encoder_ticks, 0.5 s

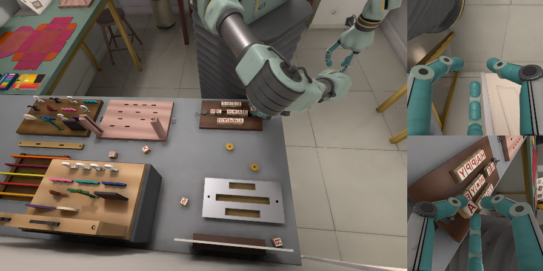R joints 86 23 -118 105 -113 134 43, 285 -219 69, -64 -54 -55, -77 36 53, 23, tips 0 -21 147, 16 9 146, -17 10 146. L joints 92 34 -97 127 -124 101 137, 380 121 109, 0 0 -100, 25 97 0, 39, tips 0 27 147, 24 -13 147, -23 -14 147. Torso joints 345. Base. Camera 524 -612 640, -41 27 -87, 64 77 -7
3029,2311,711,3248,758,3567,2537,23,0,-21,147,16,9,146,-17,10,146,3096,2438,940,3497,635,3200,3610,39,0,27,147,24,-13,147,-23,-14,147,345,0,0,2048

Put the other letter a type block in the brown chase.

3030,2304,703,3251,750,3572,2553,22,0,-19,146,16,9,146,-17,9,146,3096,2438,940,3497,635,3200,3610,38,0,27,147,24,-13,147,-23,-14,147,345,0,0,2048
